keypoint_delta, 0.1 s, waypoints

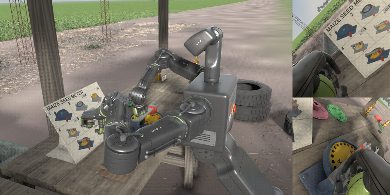R -60 615 1310, 0 100 9, 2 -9 100, 13, tips 17 27 107, 17 67 108, 6 43 73, -10 41 65, -22 40 58. L -239 513 990, -24 96 10, 83 26 -49, 15, tips 17 -26 106, 17 -69 108, 6 -43 74, -10 -40 66, -22 -39 60. Base. Camera 714, -1 35 94, 100 2 0

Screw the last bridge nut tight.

R503499502507501498476500501t500500500i500499500m500500500r500499501l500500500 L499499501507502496499501502t500500500m500500500r500499499l500500500 B501500500
